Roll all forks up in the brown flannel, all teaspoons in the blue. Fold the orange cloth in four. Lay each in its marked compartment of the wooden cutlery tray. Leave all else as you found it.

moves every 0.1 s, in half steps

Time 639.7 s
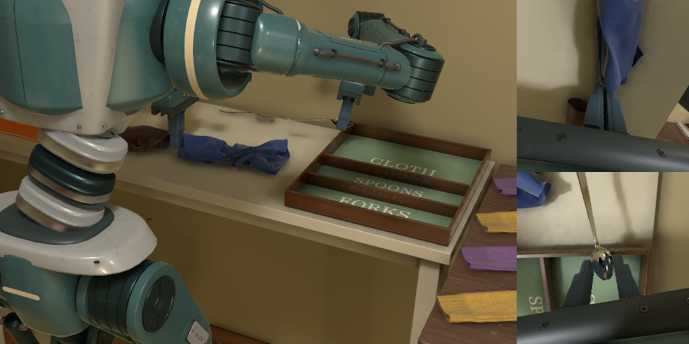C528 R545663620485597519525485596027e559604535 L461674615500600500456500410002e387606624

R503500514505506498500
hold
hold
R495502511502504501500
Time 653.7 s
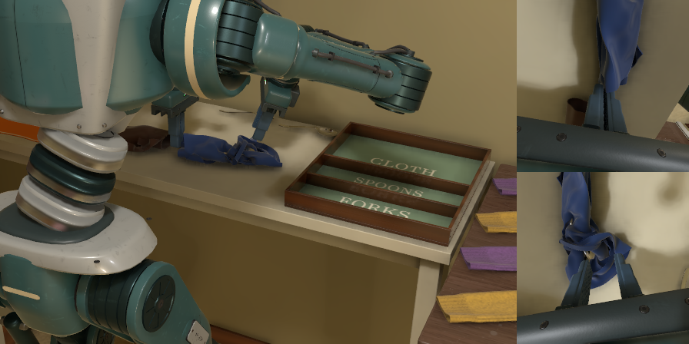C528 R502665611465592516501483599031e556609538 L461674615500600499456499410002e387606624

R537508461499518517500
R533508466500516515503
R523506475500512511500
R515504485501508507500
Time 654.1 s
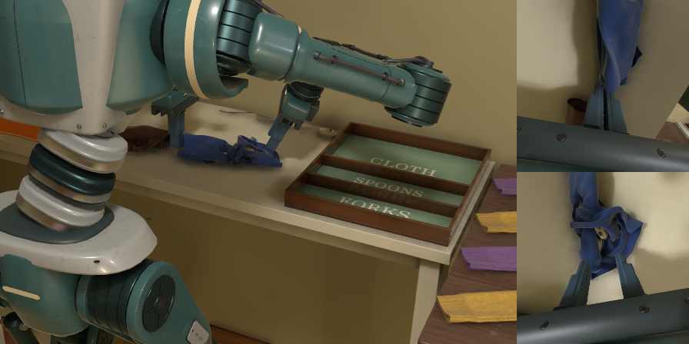C528 R509666604458589521514484598034e561609525 L461674615500600499456499410002e387606624

R507502492
R503500497499500502500
hold
hold
hold
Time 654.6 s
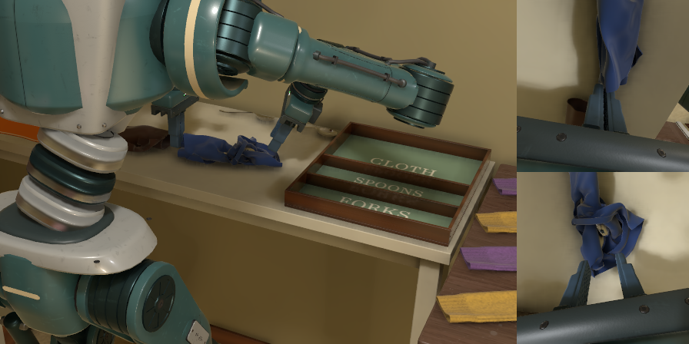C528 R509666604457588521514484598034e561609523 L461674615500600500456500410002e387606624

hold
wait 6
R504504495496502494497
R507508492492504488500
R510510491488506482500
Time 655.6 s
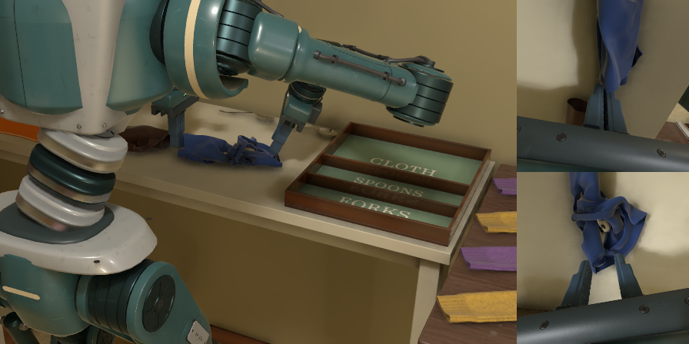C528 R510668603463591518516487598031e561608524 L461674615500600500456500410002e387606624

R513512490486508477497
R510514491487508479500
R504518495491506485500
R503520499494504489500
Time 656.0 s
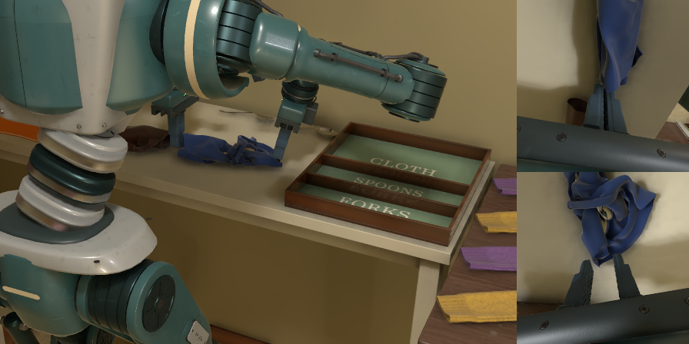C528 R512671601476597511519493598028e560608528 L461674615500600500456500410002e387606624

R498522499495502491500
R496520500496502494500
R497514501498500495497
R500508500
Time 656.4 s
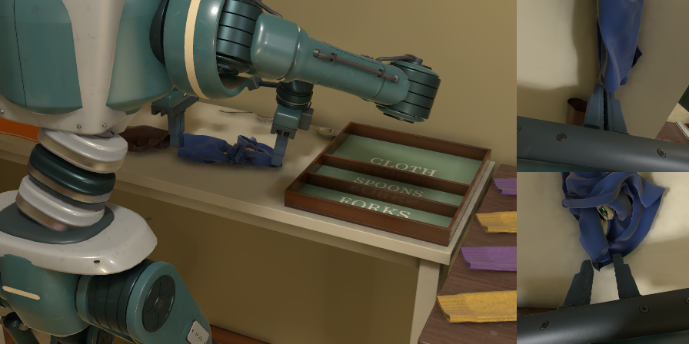C528 R511675601481598509520495598025e558610531 L461674615500600500456499410002e387606624

R500502500
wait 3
R500500500
hold
hold
R500500500500500500497
hold
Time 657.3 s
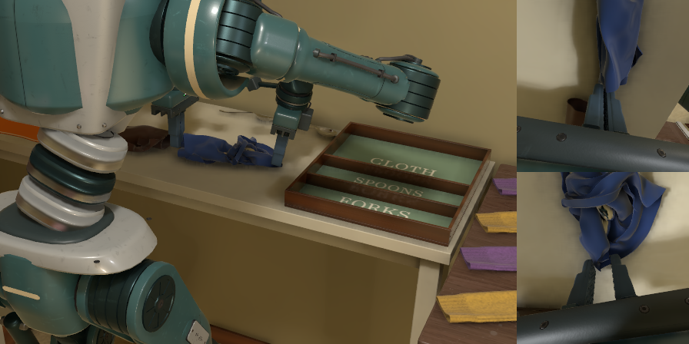C528 R511675601481598509520495598022e558610531 L461674615500600500456499410002e387606624

R500500500500500500497
hold
R500500500500500500497
hold
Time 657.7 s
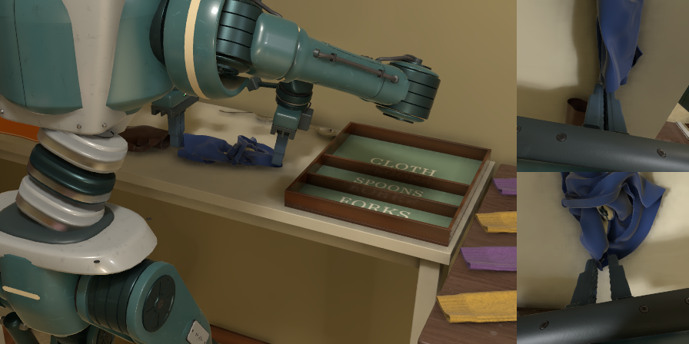C528 R511675601481598509520495598016e558610531 L461674615500600500456499410002e387606624

R500500500500500500497
hold
R500500500500500500497
hold
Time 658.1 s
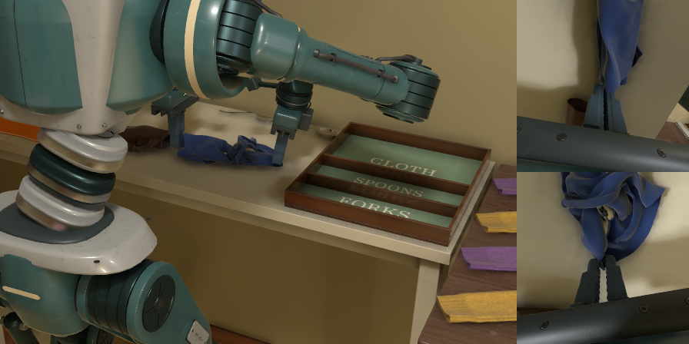C528 R511675601481598509520495598010e558610531 L461674615500600500456499410002e387606624

R500500500500500500497
hold
R500500500500500500497
hold
